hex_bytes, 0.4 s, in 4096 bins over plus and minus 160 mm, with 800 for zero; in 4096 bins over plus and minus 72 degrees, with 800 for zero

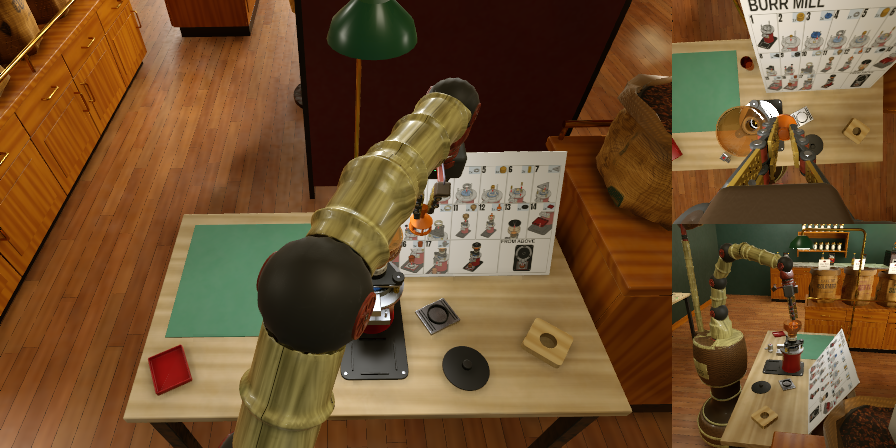R 175 669 647, 0 98 18, 100 0 0, 16. Base. Camera 1084, -1 75 67, 100 1 0

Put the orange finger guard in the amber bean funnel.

7944677E3800800800F16800800800
